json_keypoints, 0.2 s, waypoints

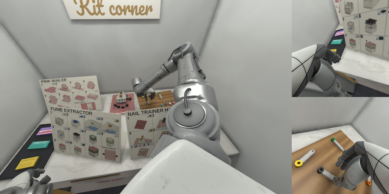R 473 -598 70, 0 1 -100, -41 -91 0, 27, tips 15 29 134, 26 72 136, 7 72 136, -11 43 72. L 468 134 133, 0 0 -100, -100 0 0, 104, tips 9 10 133, 25 -112 135, 6 -113 135, -11 -113 131. Base. Head -53 41. Camera 105 -69 660, 45 -60 -66, -80 -61 0
{"right": {"points": [472.5, -598.5, 189.8, 482.3, -576.3, 69.9, 462.7, -619.5, 69.7], "thumb": [15.0, 28.7, 134.3], "index": [26.0, 72.2, 135.5], "middle": [6.8, 72.5, 135.6], "ring": [-10.7, 43.3, 71.5]}, "left": {"points": [468.4, 133.8, 252.8, 406.3, 134.0, 132.9, 530.0, 134.0, 132.7], "thumb": [8.8, 9.9, 133.1], "index": [24.9, -112.5, 134.8], "middle": [6.5, -112.6, 135.3], "ring": [-11.4, -113.3, 131.3]}, "base": [0.0, 0.0, 0.000], "head": [-0.919, 0.720]}

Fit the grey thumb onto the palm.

{"right": {"points": [485.3, -606.2, 150.1, 495.0, -584.0, 30.2, 475.6, -627.2, 30.0], "thumb": [14.8, 28.5, 134.4], "index": [26.1, 72.2, 136.0], "ring": [-10.7, 43.2, 71.6]}, "left": {"points": [468.6, 133.9, 252.7, 406.6, 134.0, 132.8, 530.3, 134.0, 132.6]}, "base": [0.0, 0.0, -0.001], "head": [-0.917, 0.721]}
